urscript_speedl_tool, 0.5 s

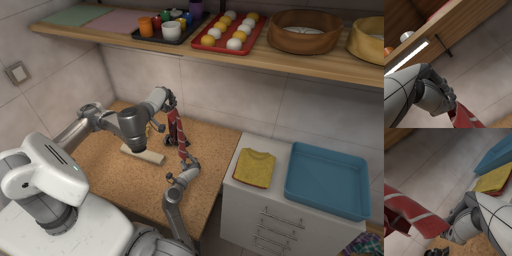R -68 864 713, -23 10 97, 97 0 23, 0, tips 16 39 135, 26 49 134, 4 48 134, -11 43 67. L -109 565 724, 26 77 59, -32 64 -70, 0, tips 17 -40 135, 26 -54 135, 7 -54 136, -11 -46 60. Base. Camera 1806, -4 69 72, 100 5 0

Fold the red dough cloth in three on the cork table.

speedl(in_tool([0.000, 0.000, 0.000, 0.00, 0.00, 0.00]), a=5) # right
rq_move(255) # right
set_thumb([0.000, 0.000, 0.000]) # right
set_index([0.000, 0.000, 0.000]) # right
set_middle([0.000, 0.000, 0.000]) # right
set_ring([0.000, 0.002, -0.008]) # right
speedl(in_tool([0.000, 0.000, 0.000, 0.00, 0.00, 0.00]), a=5) # left
rq_move(255) # left
set_thumb([0.000, 0.000, 0.000]) # left
set_index([0.000, 0.000, 0.000]) # left
set_middle([0.000, 0.000, 0.000]) # left
set_ring([0.000, 0.000, 0.000]) # left
set_base([0.000, 0.000, 0.000])
